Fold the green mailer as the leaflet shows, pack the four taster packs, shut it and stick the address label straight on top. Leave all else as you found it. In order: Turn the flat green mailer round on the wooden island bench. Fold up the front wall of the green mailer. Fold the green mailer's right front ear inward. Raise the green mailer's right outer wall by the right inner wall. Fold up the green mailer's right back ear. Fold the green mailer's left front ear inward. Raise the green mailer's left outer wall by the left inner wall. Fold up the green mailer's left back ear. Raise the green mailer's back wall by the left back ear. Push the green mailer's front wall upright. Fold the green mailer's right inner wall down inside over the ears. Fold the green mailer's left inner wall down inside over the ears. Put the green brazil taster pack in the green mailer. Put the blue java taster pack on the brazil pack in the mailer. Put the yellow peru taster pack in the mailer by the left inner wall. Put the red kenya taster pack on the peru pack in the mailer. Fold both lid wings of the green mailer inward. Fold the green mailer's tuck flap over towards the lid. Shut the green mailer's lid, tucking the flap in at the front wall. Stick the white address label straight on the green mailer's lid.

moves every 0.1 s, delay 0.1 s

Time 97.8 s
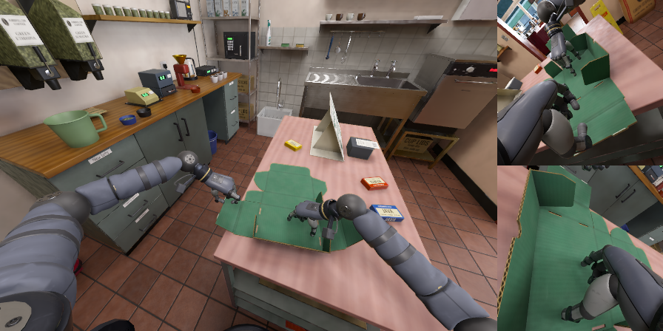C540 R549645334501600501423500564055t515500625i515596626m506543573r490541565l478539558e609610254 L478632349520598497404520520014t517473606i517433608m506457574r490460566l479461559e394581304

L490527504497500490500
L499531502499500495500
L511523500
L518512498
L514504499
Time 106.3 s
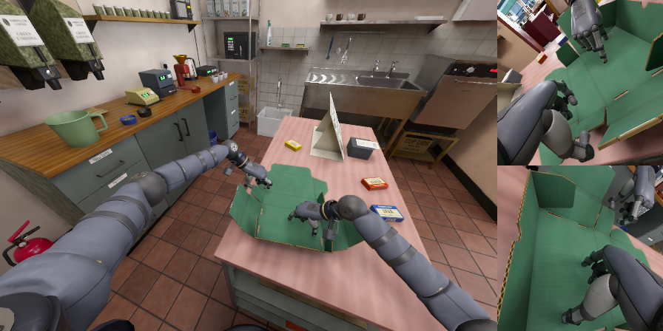C540 R549646335500600502423499564059t513496624i513596626m506543573r490541565l478539558e609610254 L511635373510599499402510519030t516485607i516423607m507457574r490460566l478461559e433582322

L526496495
L528500495
L529505496
L530510496t500501500
L529516496
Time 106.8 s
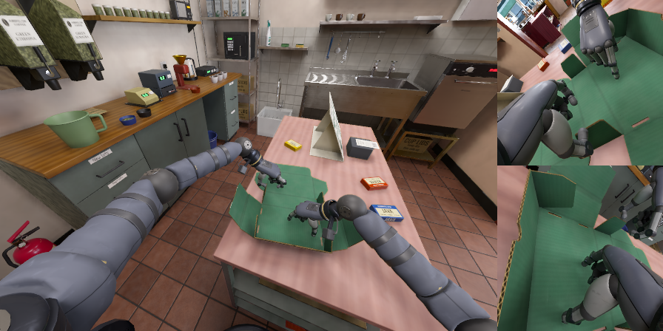C540 R549646335501600501423500564058t513496624i514597626m506543573r490541565l478539558e609610254 L524632370510599499402510519026t516480606i516423607m507457574r490460566l478461559e441580324

L526520496t499503501
L522525497t500504501e523507497
L520526497
L514527499
L509526499t500501500
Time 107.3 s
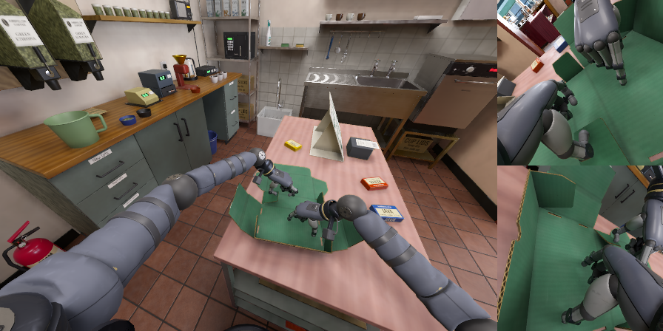C540 R549646334500600501423500564059t513496624i514597626m506543573r490541565l478539558e609610254 L537643367510599498402510519029t516484607i516423607m507457574r490460566l478461559e453584322

L505517501
hold
L501506501
hold
hold
